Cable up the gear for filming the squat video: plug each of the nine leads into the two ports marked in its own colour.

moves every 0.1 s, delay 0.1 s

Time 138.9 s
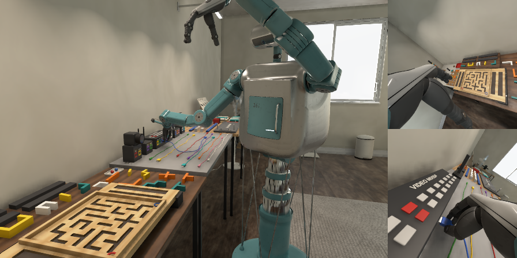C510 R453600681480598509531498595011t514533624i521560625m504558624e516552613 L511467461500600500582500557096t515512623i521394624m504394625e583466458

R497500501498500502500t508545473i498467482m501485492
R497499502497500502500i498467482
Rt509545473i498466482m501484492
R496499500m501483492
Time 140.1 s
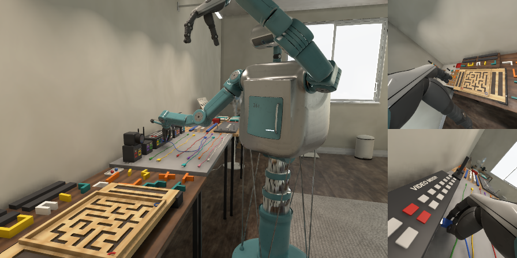C510 R453600683482597513532494595008t509537623i522560626m506560626e516552613 L511467461500600500582500557096t515512623i521394624m504394625e583466458

R495499497497499502500
R496498498497500502500
R498499499497500501500t522539476m497477488
R500499501497500501500t516515492i500494497m497486493
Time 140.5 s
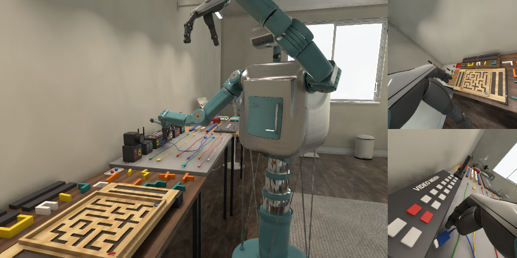C510 R451599681480598509531498595000t503561611i519527609m508555624e515551613 L511467461500600500582500557096t515512623i521394624m504394625e583466458

R499500501t516515491i500503504m497484492
R498500500501500500500t518517489i500502503m499482491
R498500500502500499500t518519488i500498500
R499500500502500499500t517518488i500497498
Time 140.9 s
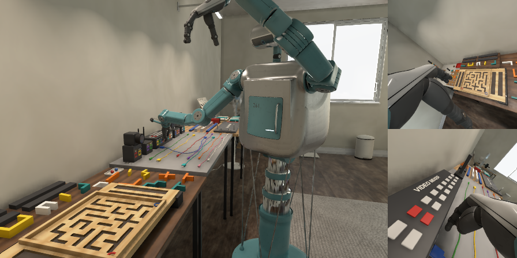C510 R451599682480598509531498595000t503562612i519528612m507555625e514550614 L511467461500600500582500557096t515512623i521394624m504394625e583466458

Ri500497498m498481490
Rt516514491i500499500m498483492
Rt515509495i500504504m498485494
R501500500t513507496i500507505m500487495
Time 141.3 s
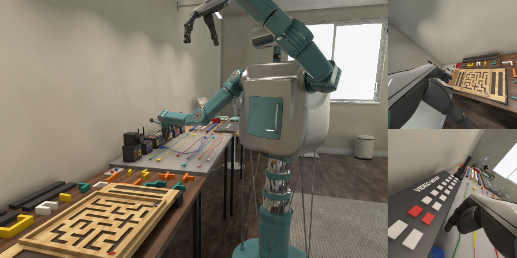C510 R451599682480598509531497595000t499559613i519529614m504554626e514550614 L511467461500600500582500557096t515512623i521394624m504394625e583466458

R503500499t514496501i501517508m501497498
R505500498t511478506i502527509m500510502
R508500497t508468508i502528508m500515503
R510500495t508471508i501524505
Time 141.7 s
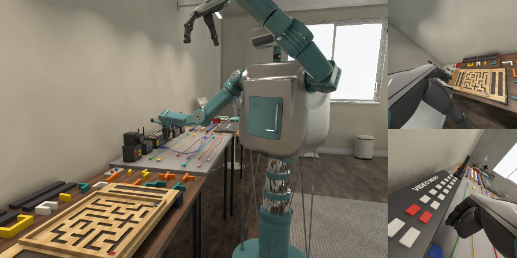C510 R453599681480597509531497595002t507542618i521555624m505561628e516552612 L511467461500600500582500557096t515512623i521394624m504394625e583466458

R510501492499501499500t508483504m500508500
R508501488498502498500i500506500
R505501485497502498500t505497502m499501499
R503502482497502498500t502499502m500500499
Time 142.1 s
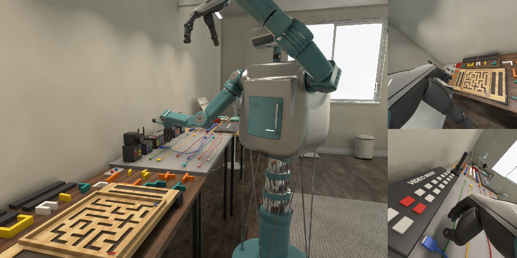C510 R456600675482598507534500594029t515524622i521568625m504569628e518554608 L511467461500600500582500557096t515512623i521394624m504394625e583466458

R502502482497502497500
R502502482497502497500t500501501m500500499
R502502483496502497500
R502501485497502498500
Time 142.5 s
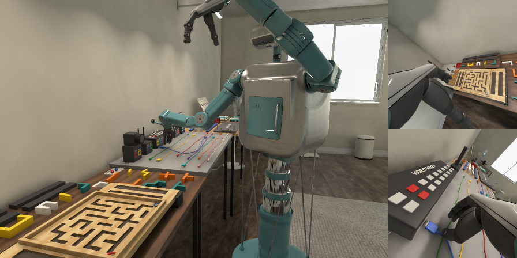C510 R457601668486599503536503593028t515525624i521568625m504569626e517554604 L511467461500600500582500557096t515512623i521394624m504394625e583466458

R502501489498501499500t500501501m500499499
R501501493499501499500
hold
hold
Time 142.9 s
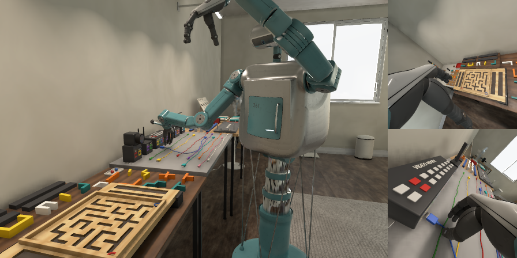C510 R458601665487599502538503593027t515526625i521568625m504568625e517554602 L511467461500600500582500557096t515512623i521394624m504394625e583466458

hold
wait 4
R498501501
R494504502
R489507504500499501500
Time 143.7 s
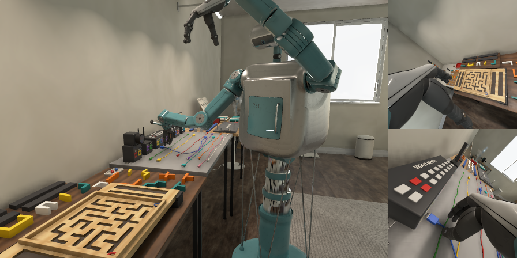C510 R456602666487599502537503593027t515526625i521568625m504568625e516553603 L511467461500600500582500557096t515512623i521394624m504394625e583466458

R486509505
R488509505500499501500
R491509503
R494509502
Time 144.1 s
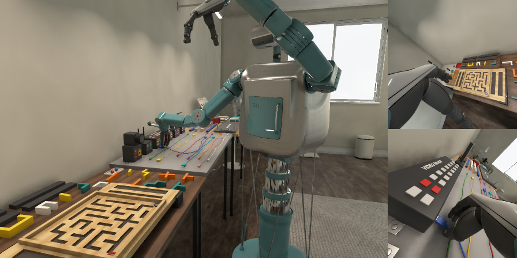C510 R452605668486599501536504593027t515526625i521568625m504568625e513550608 L511467461500600500582500557096t515512623i521394624m504394625e583466458

R497508501
R499506500
R500504499
R499504499m500501501
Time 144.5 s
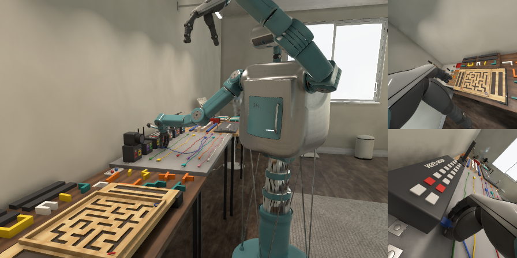C510 R451607668486599502536503593027t515526625i521568625m504567625e513549609 L511467461500600500582500557096t515512623i521394624m504394625e583466458

hold
Rm499502501
R500504499
Rt500504500i500498500m500499501
Rt500506500i500496500m500497501
Rm500497501
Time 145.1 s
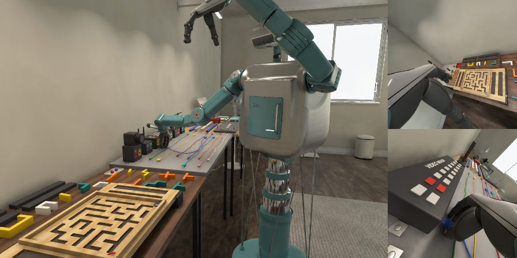C510 R451607668486599502536503593024t515528625i521567625m504566625e512549609 L511467461500600500582500557096t515512623i521394624m504394625e583466458

Rt500505500i500496501m500496501
Rt500505499i500496500m500496500
Rt500500499i500499500m500496501
Rm500496500
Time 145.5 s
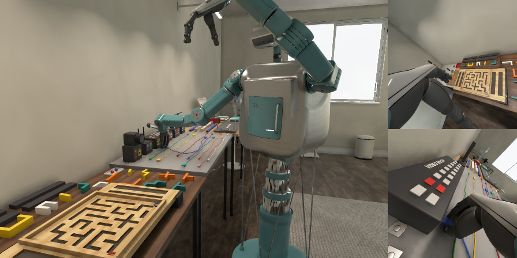C510 R451607668486599502536503593016t515532625i521563626m504562625e512549609 L511467461500600500582500557096t515512623i521394624m504394625e583466458

Rm500496501
Rt500503499i500496499m501500500
Rt501513497i499491497m500498499
Rt502521493i499486495m500496498
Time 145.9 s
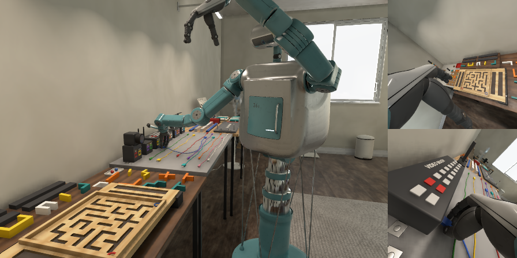C510 R451607668486599502536503593016t515531624i521562625m504560625e512549609 L511467461500600500582500557096t515512623i521394624m504394625e583466458

Rt503523492i499486495m500494498
Ri499485495
hold
hold
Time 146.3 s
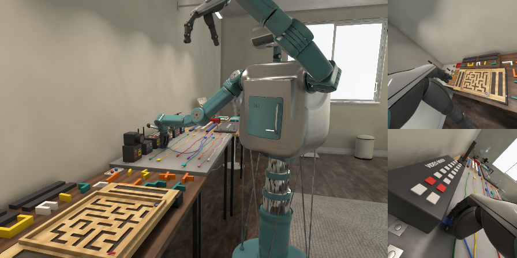C510 R451608668486599502536503593011t514534623i521562625m504558624e512549609 L511467461500600500582500557096t515512623i521394624m504394625e583466458

hold
hold
R501502499
R501500499
R502497499
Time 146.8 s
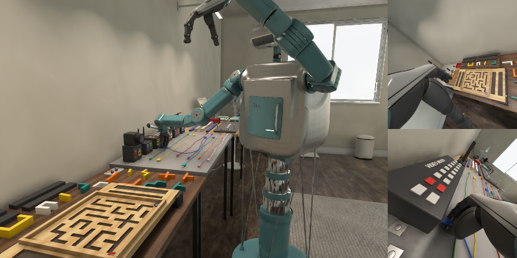C510 R451607668486599502536504593011t514534623i521562625m504558624e513549609 L511467461500600500582500557096t515512623i521394624m504394625e583466458

R503494499t503517494i500485495m500497499
R505490500t503513496i500488496m500499500
R508487501
R512487504500500501500m500498499
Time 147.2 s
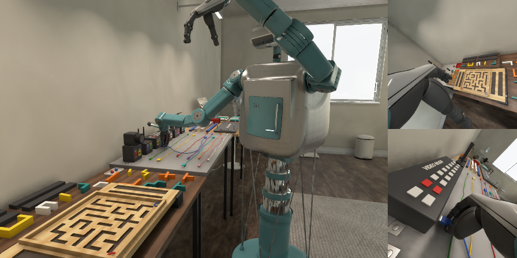C510 R453603668486599501536504593012t514534624i522562626m504559625e514551607 L511467461500600500582500557096t515512623i521394624m504394625e583466458

R516490506501499501500
R520493510502498501500
R523495513502498501500
R523496515503498501500
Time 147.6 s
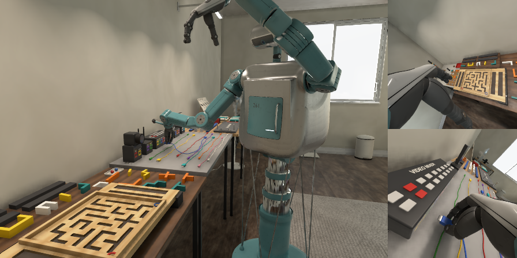C510 R462600673484599503534502594012t514534624i522562626m504559624e520557605 L511467461500600500582500557096t515512623i521394624m504394625e583466458

R521497514503498502500
R516499510502498501500
R510499506
R505500503
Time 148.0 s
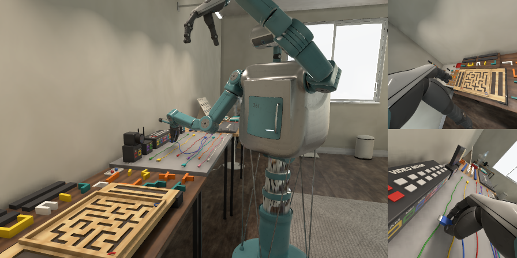C510 R468599677482598505532501595012t514534624i522562626m504559624e525560605 L511467461500600500582500557096t515512623i521394624m504394625e583466458

hold
hold
hold
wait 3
R494500501
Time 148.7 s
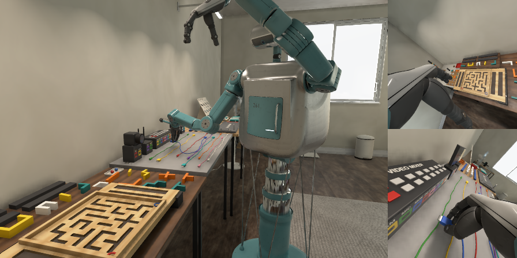C510 R468599677482598505532500595012t514534624i522562626m504559624e526561605 L511467461500600500582500557096t515512623i521394624m504394625e583466458

R488500502
R481499504500501499500
R476499506500501498500
R476499506500501498500
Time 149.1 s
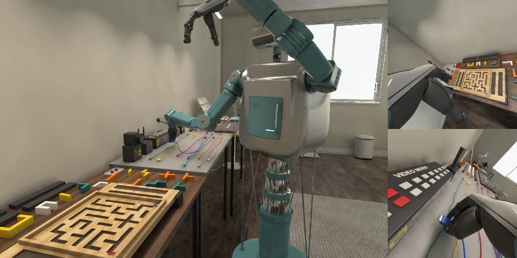C510 R461599678484599505533500595012t514534624i522562626m504559624e520556609 L511467461500600500582500557096t515512623i521394624m504394625e583466458

R479500505t504516495i499486495
R485500504500500499500t505518494i499485494m501497499
R490499503t504516495i499486495m501498499
R493499502t504513496i499488496m500499500
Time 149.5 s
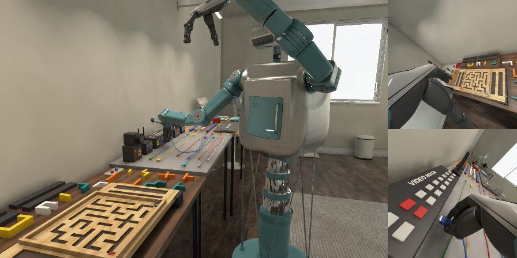C510 R454599680486599506533499594011t515534624i522562625m504558624e514550613 L511467461500600500582500557096t515512623i521394624m504394625e583466458

R495500501
R495500501t504515495i498487495m500498499
Rt505517494i498486495
R496500500t506519493i499484494m501496498
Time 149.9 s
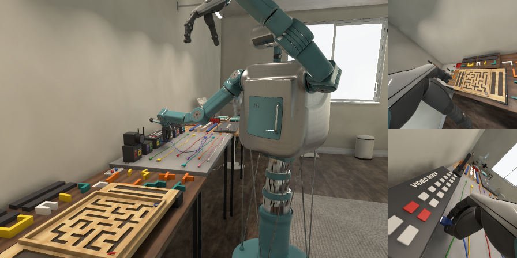C510 R453599681486599506533499594011t513534624i521562625m504559624e513549615 L511467461500600500582500557096t515512623i521394624m504394625e583466458

Rt507520492
Ri499483494
Rm500495498
hold
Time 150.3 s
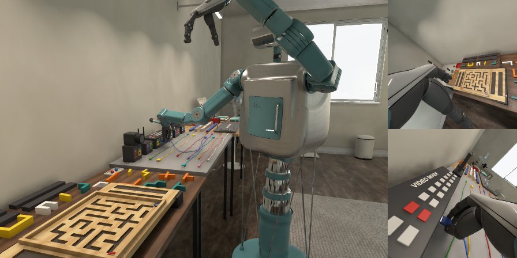C510 R453599681487599506533499594011t514535623i521562626m504559624e513549615 L511467461500600500582500557096t515512623i521394624m504394625e583466458

hold
R496500500
hold
R495500501
R494500501
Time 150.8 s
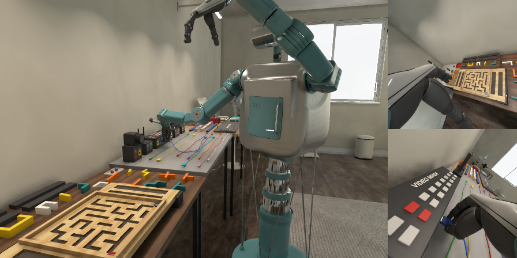C510 R453599681487599506533499594011t513535623i521562626m504559624e513548615 L511467461500600500582500557096t515512623i521394624m504394625e583466458

hold
hold
Rt508519493
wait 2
R494499500
R493499500
hold
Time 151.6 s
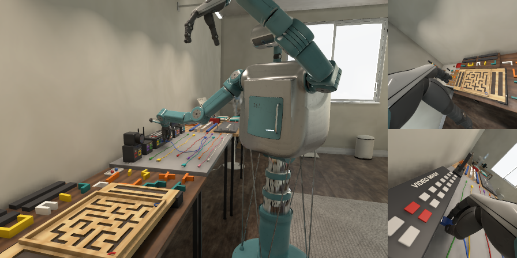C510 R453599681487599506533499594011t513535623i521562626m503560625e512548615 L511467461500600500582500557096t515512623i521394624m504394625e583466458

R492499501
Rt504521492m501493497
R493500500
hold
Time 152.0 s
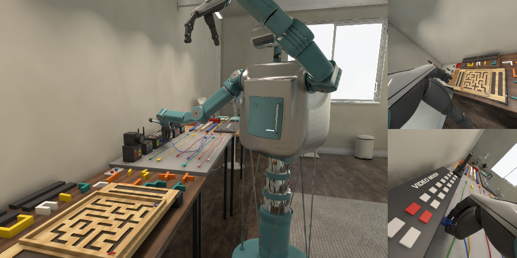C510 R452599681487599506534499594011t512535623i521562626m503560625e512547616 L511467461500600500582500557096t515512623i521394624m504394625e583466458

hold
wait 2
R493500500
R492500501
R491500501
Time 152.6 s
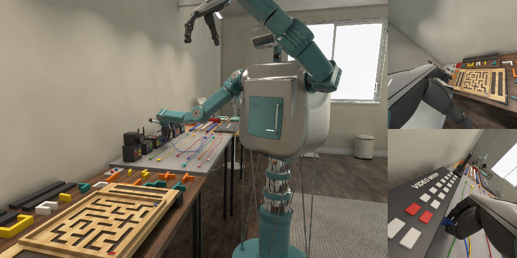C510 R452599681487599506534499594011t511536623i521562626m503560625e512547616 L511467461500600500582500557096t515512623i521394624m504394625e583466458

R490500501
hold
R490499500
hold
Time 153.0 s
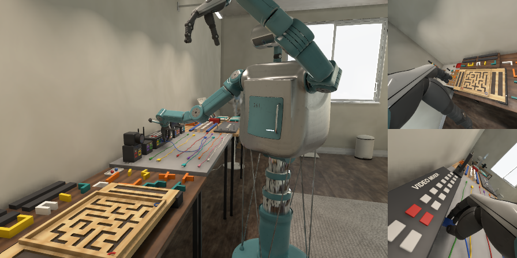C510 R452599682488599506534499594011t509536622i521562625m503561625e511546617 L512467461500600500582500557096t515512623i521394624m504394625e583466458

hold
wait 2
R492500498
R493500497
R494500496
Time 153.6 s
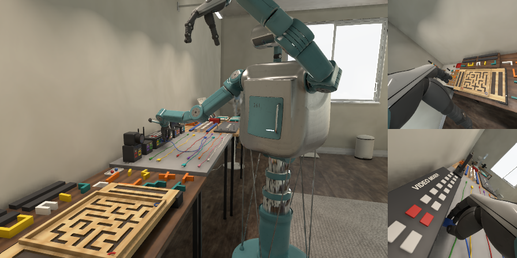C510 R452599682487599506534499594011t509537622i521562626m503562625e511547617 L512467461500600500582500557096t515512623i521394624m504394625e583466458

R494500495500499502500
R494500495
R494500494
R493500494
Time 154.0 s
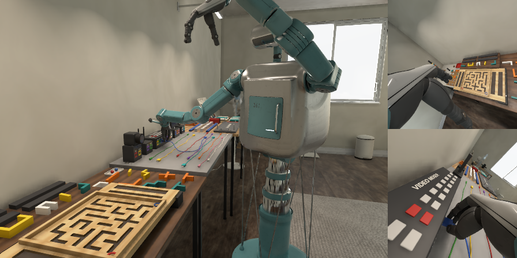C510 R452599681487599507534498594011t510537622i521563626m503562625e512547616 L511467461500600500582500557096t515512623i521394624m504394625e583466458

R492501495
hold
hold
hold
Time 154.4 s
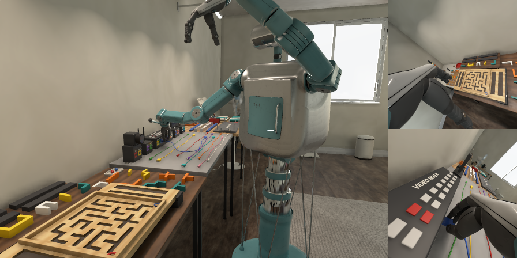C510 R452599681487599507534498594011t510537623i521563626m503562625e512547616 L511467461500600500582500557096t515512623i521394624m504394625e583466458

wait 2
R494500497
R495501497
R497501497
R499501497
R500501498
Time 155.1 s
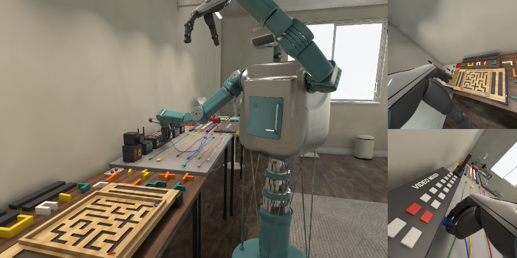C510 R452599681486599507534498594011t512537623i521563626m503561625e513548615 L511467461500600500582500557096t515512623i521394624m504394625e583466458

R501501498
R504501498
R506501498
R508501498
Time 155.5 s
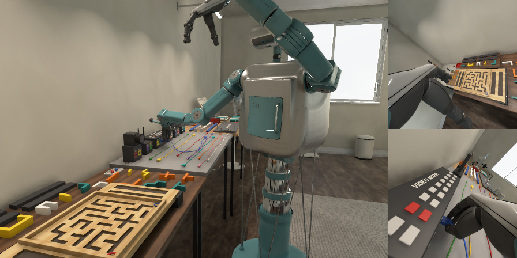C510 R453599680485599506533499594011t514536623i521563626m504559624e514550614 L511467461500600500582500557096t515512623i521394624m504394625e583466458

R509500498
R506500499t504517494i499484495m500494498
Rt503514496i500486496m500495499
R500500500
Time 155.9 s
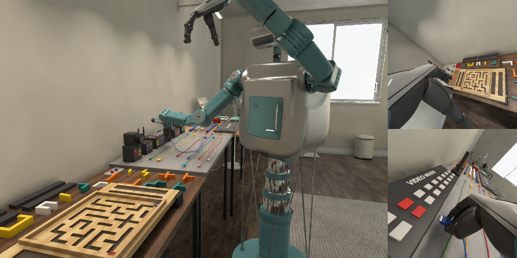C510 R456599680486599506533499594011t513535624i521562626m504559625e516552612 L511467461500600500582500557096t515512623i521394624m504394625e583466458

Rm501495498
Rt503516495i499486496m501495498
hold
hold
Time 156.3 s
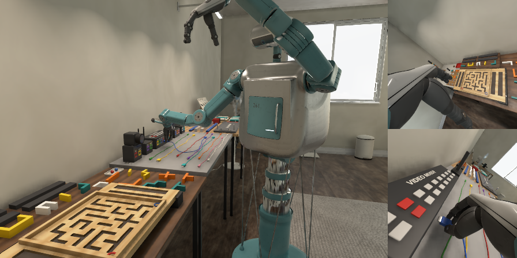C510 R456599680486599506533499594011t513534624i522561626m504558625e516552612 L511467461500600500582500557096t515512623i521394624m504394625e583466458

R498500500500503500500
R496500499501506500500
R495499499501507499500
R496500500501507499500
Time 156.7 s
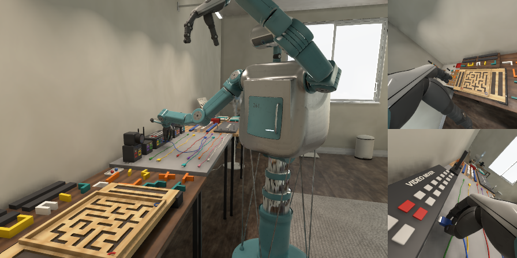C510 R454599680487599508539498592011t513534624i523561626m504558625e513549613 L511467461500600500582500557096t515512623i521394624m504394625e583466458

R496499501500505500500
R497500501
R497500501
R496500500
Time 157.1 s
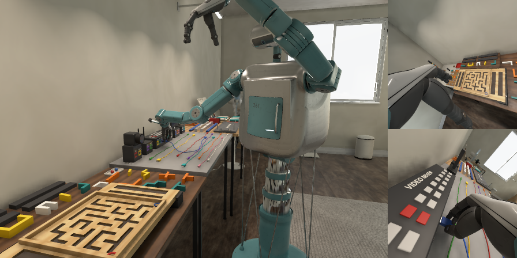C510 R453599680487599508544498590011t512534624i522561626m504558625e511547615 L511467461500600500582500557096t515512623i521394624m504394625e583466458

R496500500t505520493i498485494m500493497
R495500501t505522492i498483493
Rt506524491i498482493m500492497
hold
